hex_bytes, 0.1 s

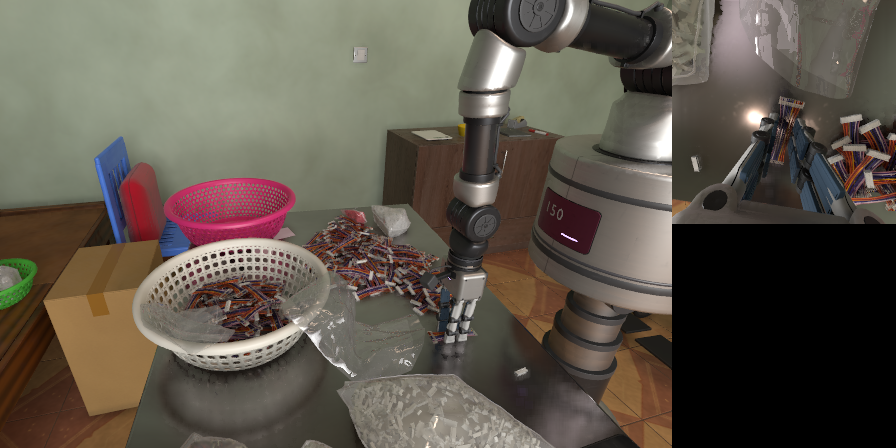R 250 541 623, 0 100 0, -20 0 98, 21. Camera 1311, 0 43 90, 100 -1 0

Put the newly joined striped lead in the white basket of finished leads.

7E57F57807FF7FE855FFF
